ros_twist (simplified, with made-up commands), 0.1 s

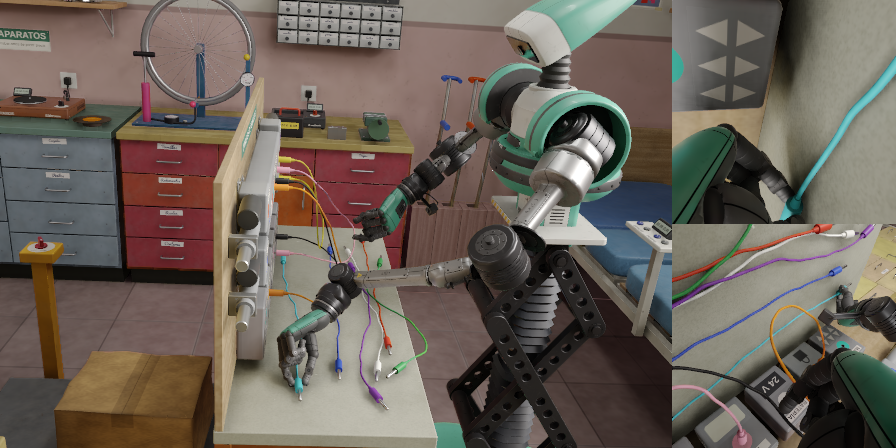R 412 -58 992, 88 -25 -40, 6 90 -43, 24, tips 15 20 124, 15 74 125, 6 44 74, -10 40 66, -21 39 60. L 548 360 833, -8 68 -73, -99 -11 0, 3, tips 15 -34 124, 16 -60 126, 7 -44 67, -10 -42 59, -21 -41 53. Base. Camera 561 1454 1590, -6 -93 -36, -100 4 6

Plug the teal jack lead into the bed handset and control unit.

right_twist: {linear: {x: 0.146, y: -0.080, z: -0.056}, angular: {x: 0.27, y: 0.06, z: 0.05}}
right_gripper: {position: 0.017}
right_thumb: {thumb_x: 0.000, thumb_y: -0.062, thumb_z: 0.000}
right_index: {index_x: 0.000, index_y: 0.066, index_z: 0.000}
right_middle: {middle_x: 0.000, middle_y: 0.000, middle_z: 0.000}
right_ring: {ring_x: 0.000, ring_y: 0.000, ring_z: 0.000}
right_little: {little_x: 0.000, little_y: 0.000, little_z: 0.000}
left_twist: {linear: {x: 0.000, y: 0.000, z: 0.000}, angular: {x: 0.00, y: 0.00, z: 0.00}}
left_gripper: {position: 0.000}
left_thumb: {thumb_x: 0.000, thumb_y: 0.000, thumb_z: 0.000}
left_index: {index_x: 0.000, index_y: 0.000, index_z: 0.000}
left_middle: {middle_x: 0.000, middle_y: 0.000, middle_z: 0.000}
left_ring: {ring_x: 0.000, ring_y: 0.000, ring_z: 0.000}
left_little: {little_x: 0.000, little_y: 0.000, little_z: 0.000}
cmd_vel: {linear: {x: 0.000, y: 0.000}, angular: {z: 0.00}}
